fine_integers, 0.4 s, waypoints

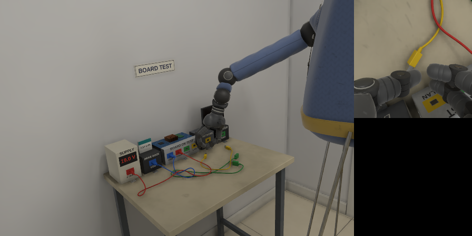R 716 -385 52, 23 24 -94, 57 75 33, 9, tips 0 1 170, 15 27 160, -15 36 179. Base. Camera 53 648 585, 60 -74 -29, -79 -60 -10
71611,-38537,5234,9531,28030,4649,859,0,64,17002,1517,2715,16001,-1517,3630,17851,0,0,0

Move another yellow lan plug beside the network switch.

69881,-37262,3385,9528,28030,4648,877,0,91,16965,1517,2744,16019,-1517,3640,17844,11,66,1
